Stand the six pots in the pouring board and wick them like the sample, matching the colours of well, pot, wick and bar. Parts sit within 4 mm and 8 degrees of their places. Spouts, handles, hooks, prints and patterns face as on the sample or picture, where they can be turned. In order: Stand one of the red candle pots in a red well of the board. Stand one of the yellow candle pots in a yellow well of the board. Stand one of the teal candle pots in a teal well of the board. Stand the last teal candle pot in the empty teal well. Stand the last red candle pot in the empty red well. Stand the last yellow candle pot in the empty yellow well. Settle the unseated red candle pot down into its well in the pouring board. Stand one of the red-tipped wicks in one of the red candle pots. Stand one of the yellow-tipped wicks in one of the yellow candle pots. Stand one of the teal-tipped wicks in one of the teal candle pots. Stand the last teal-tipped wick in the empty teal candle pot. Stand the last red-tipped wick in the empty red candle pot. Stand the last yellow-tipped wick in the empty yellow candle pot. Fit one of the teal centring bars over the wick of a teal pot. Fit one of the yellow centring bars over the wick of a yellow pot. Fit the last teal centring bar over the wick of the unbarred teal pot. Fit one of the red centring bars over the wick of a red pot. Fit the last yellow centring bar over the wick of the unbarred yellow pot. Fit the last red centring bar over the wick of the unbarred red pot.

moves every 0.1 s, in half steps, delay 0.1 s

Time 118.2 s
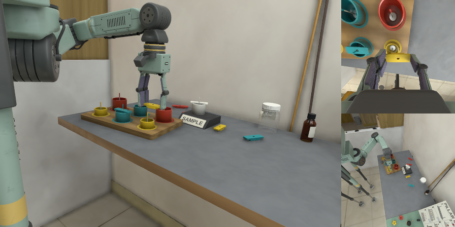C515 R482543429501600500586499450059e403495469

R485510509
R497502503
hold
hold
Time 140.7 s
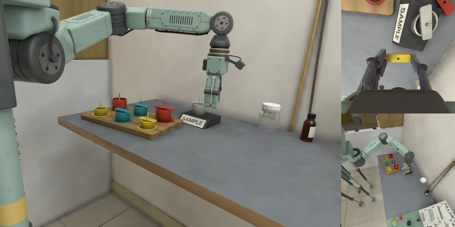C515 R532541447500600500542500591059e445480462

R425476511499462502500e431502518
R419486511499462502500
R421492511499464502500
R419498511499464502500e422506508
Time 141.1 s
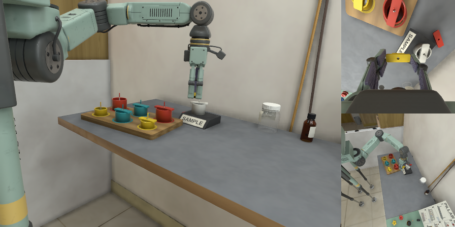C515 R516536449501600501515499599059e429479465

R419502511497464501500e424524510
R419502511499462502500e420516504
R419500511499464502500
R419502511499464502500
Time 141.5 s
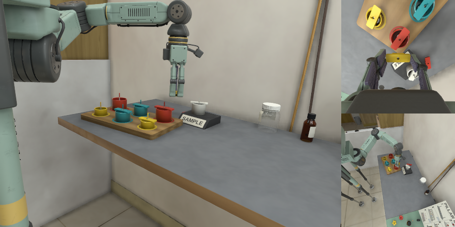C515 R498536451500600500487500599059e411481466

R419502511500462500500
R419502511500462500500
R421502511499464502500
R418504513499464502500
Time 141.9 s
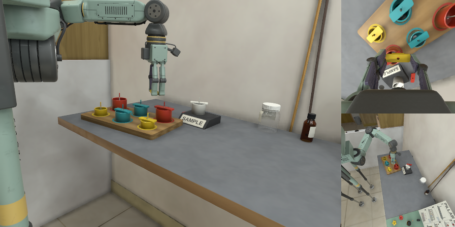C515 R480537453501600500460500592059e393479462

R421504511499464502500
R419504511499464502500
R419506511499464502500
R419508511500464500500
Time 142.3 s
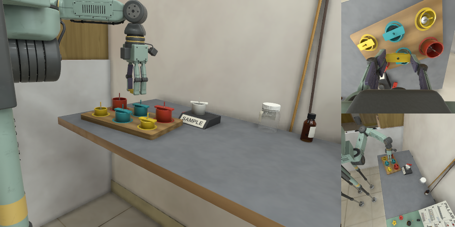C515 R463538455500600500437500577059e375479453

R416510512500464500500
R415510511499464502500
R417516510499472502500
R424520510500482500500
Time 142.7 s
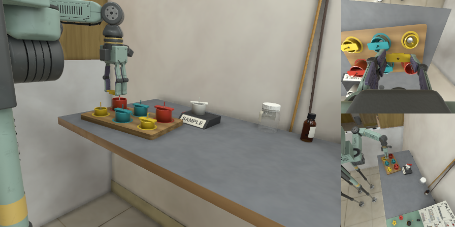C515 R444540457500600500418500558059e357481441

R444524508500490500500
R470522504499496502500
R488514502
hold
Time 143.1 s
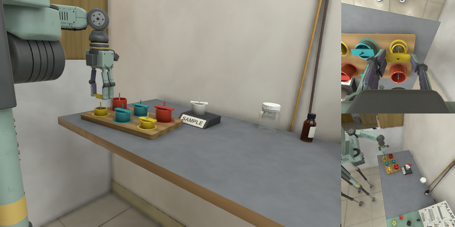C515 R434545458500600500415500552059e348485431

R500500500
hold
R500502500
R500514500
R500528500
R500534500
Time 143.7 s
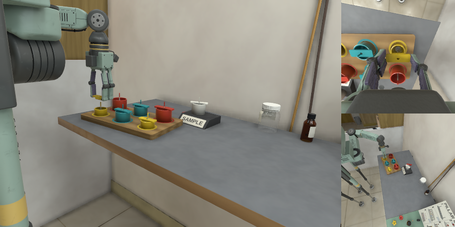C515 R434546458500600500415500552059e348485431

R500532500
R500526500
R500522500
R500516500
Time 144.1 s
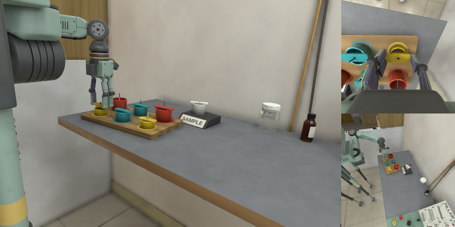C515 R434553458500600500415500552059e347488432

R500510500
R500504500
hold
hold
R500502500500500500511
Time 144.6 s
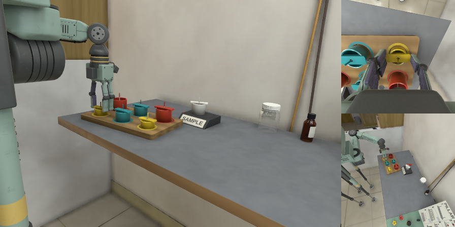C515 R434555458500600500415500552059e347489433

hold
hold
hold
hold
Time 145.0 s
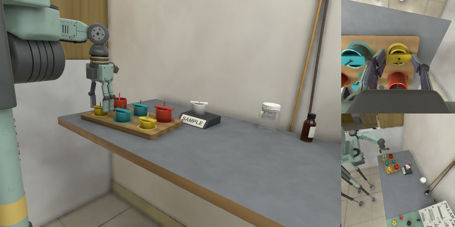C515 R434555458500600500415500552069e347489433

hold
hold
hold
R500480500
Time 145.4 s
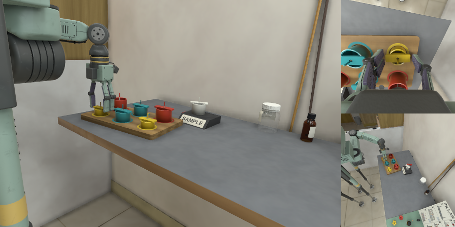C515 R434555458500600500415500552071e347489433

R504460502500500500517
R515442505500498500500
R532434512500494500500
R560448522500484500500
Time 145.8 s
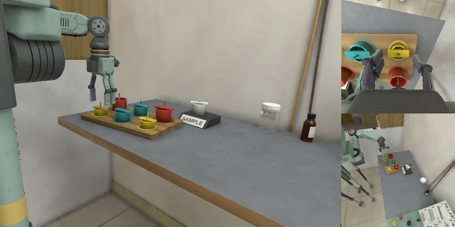C515 R435548459500600500414500552077e349485433

R585468530500474500500e576468566
R599486534500470500500e588492579
R600496535500466500500e590512578
R600500535500466500500
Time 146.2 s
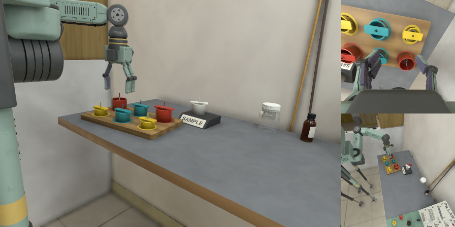C515 R451539465500600500407500537088e363479446

R602504536501466498500
R602504536503464499500e596492544
R600506535503464499500e595524548
R600510535501464498500e597528542
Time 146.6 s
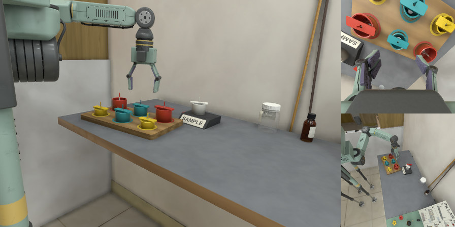C515 R473540473499600500401500511088e384479459

R598514536501466498500e597514529
R600516535503466499500
R598520536503466499500
R598528536501464498500
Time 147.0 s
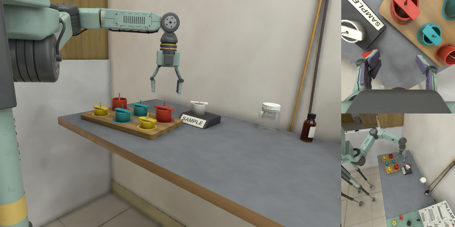C515 R495542481500600499401499485088e406483466

R592538533501466498500
R577548529503474499500
R558554523503482499500
R535548515
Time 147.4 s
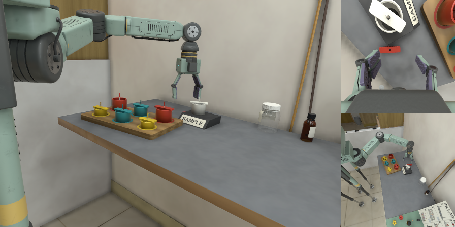C515 R514549488499600499407499462088e426487468

R517538507
R503520503
hold
R498502499500498500500
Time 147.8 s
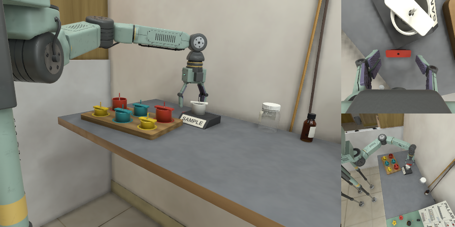C515 R519557490500600500409500459088e432491468

hold
R500502500500500500500
R500502500
R500512500500504500500
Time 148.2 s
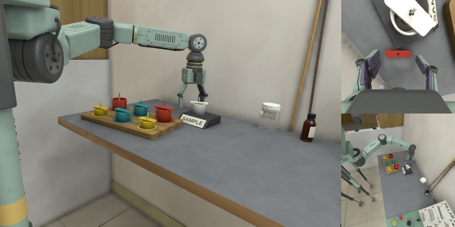C515 R519557490500600500409500458088e432491468

R500524500500506500500
R500530500
R500524500
R500516500
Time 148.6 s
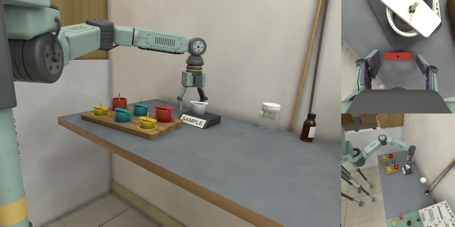C515 R519562490500600500408500461088e432494469

R500510500500500500479
R500506500500498500500
R500502500500494500500
hold
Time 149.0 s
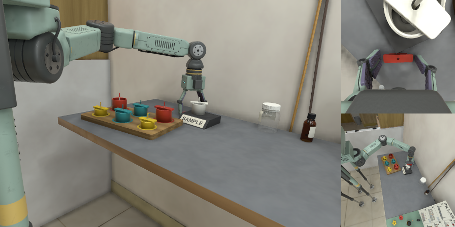C515 R519564490500600500408500460081e432495469

hold
hold
R497482501
R494462499500502500494
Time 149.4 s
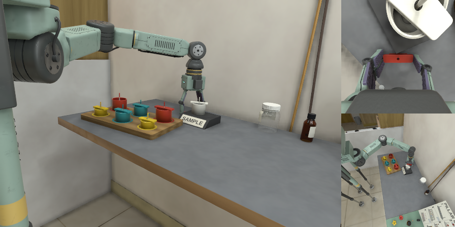C515 R519564490500600500409500458072e432495469

R481442498500510500500
R465430496500518500500
R447434492500526500500
R431442492500534500500
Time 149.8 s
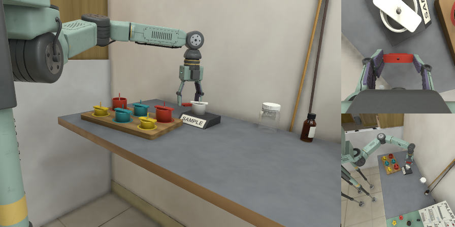C515 R515553489500600500406500465072e427489468

R422458490497536501500
R415466489497536501500
R412474488499536502500e414496491
R412480488499536502500
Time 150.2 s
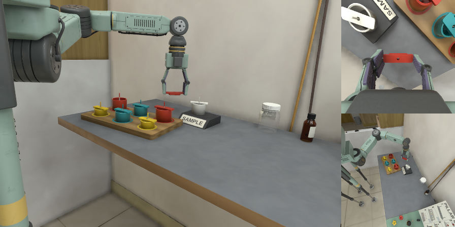C515 R498543487501600500400501490072e410483467

R409486489499536502500
R409488489497536501500
R407492488497536501500
R407494488499536502500
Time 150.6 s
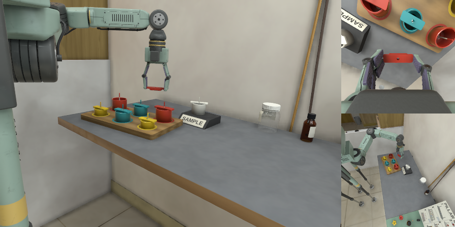C515 R479539484501600500401501517072e391483463

R407496488499536502500
R409498489499536502500
R413502489499530502500
R425504492500520500500
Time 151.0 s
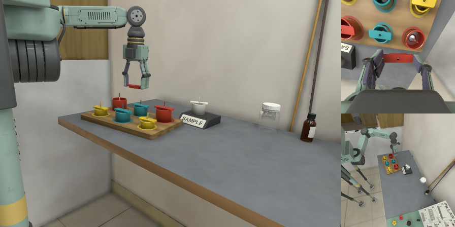C515 R459538481500600500410500543072e373486455

R446510494498510499500
R467514496497504501500
R486512498
hold
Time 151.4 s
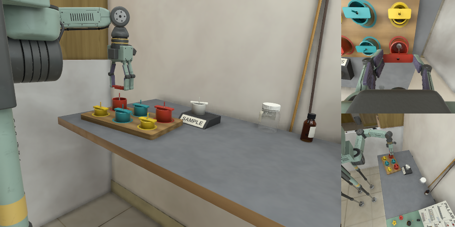C515 R447540479501600500415501552072e362489449

hold
hold
R500514500
R500528500
